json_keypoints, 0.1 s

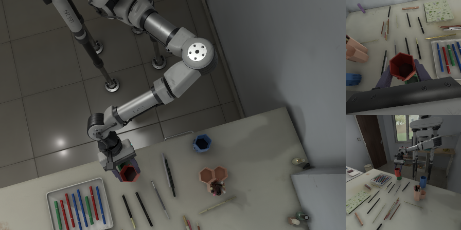R 747 -205 146, 68 1 -73, 1 -100 0, 54. Camera 832 -70 1258, -17 8 -98, 45 89 -1
{"arm": {"points": [665.4, -206.0, 233.1, 747.3, -168.5, 145.6, 747.7, -242.0, 145.4]}}

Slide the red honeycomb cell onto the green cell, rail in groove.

{"arm": {"points": [663.9, -214.2, 221.4, 745.8, -181.9, 133.9, 746.1, -245.6, 133.8]}}
